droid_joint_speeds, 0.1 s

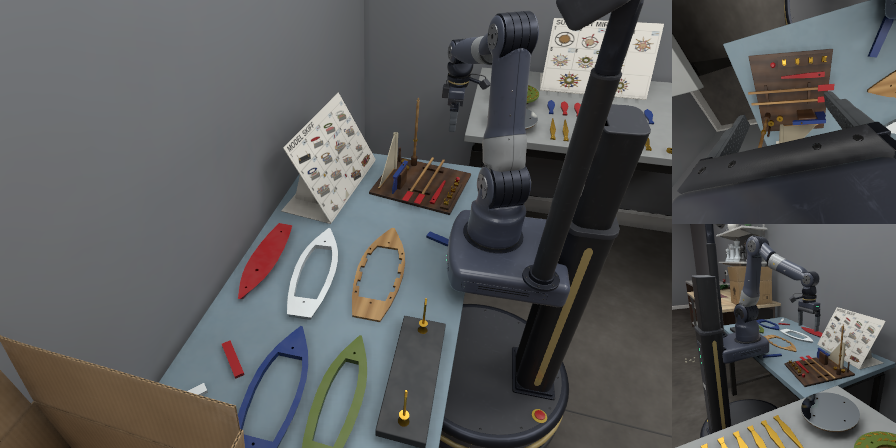R joints 68 21 90 0 69 -68, 214 -376 1012, 0 0 -100, 0 100 0, 110. Torso joints 478. Base. Camera 182 1120 1788, 22 -74 -64, -97 -26 -4

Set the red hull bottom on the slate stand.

[-0.24, -0.07, 0.16, 0.00, -0.09, 0.06, 0.00, 0.000, 0.000, 0.000, 0.00]
